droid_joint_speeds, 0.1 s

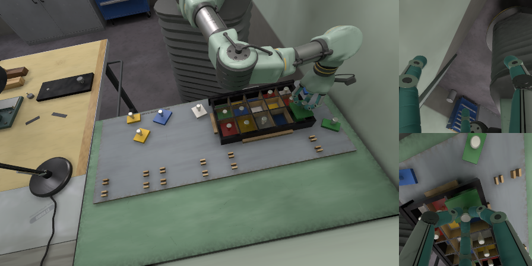R joints 78 56 -82 97 -131 107 -63, 501 -346 114, 0 0 -100, -36 -93 0, 14, tips 0 -14 146, 13 7 147, -14 8 146. L joints 158 12 -131 131 -60 85 -41, 264 158 353, -12 39 -91, 4 -92 -39, 142, tips 0 82 147, 71 -41 147, -71 -41 147. Torso joints 384. Base. Camera 347 -878 679, -26 45 -85, 93 34 -11

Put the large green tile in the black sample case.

[-0.03, -0.05, -0.04, 0.07, -0.16, 0.00, 0.23, 1.00, 0.000, 0.000, 0.000, 0.000, 0.000, 0.000, 0.000, 0.000, 0.000, 0.00, 0.00, 0.00, 0.00, 0.00, 0.00, 0.00, 0.00, 0.000, 0.000, 0.000, 0.000, 0.000, 0.000, 0.000, 0.000, 0.000, 0.000, 0.000, 0.000, 0.00]
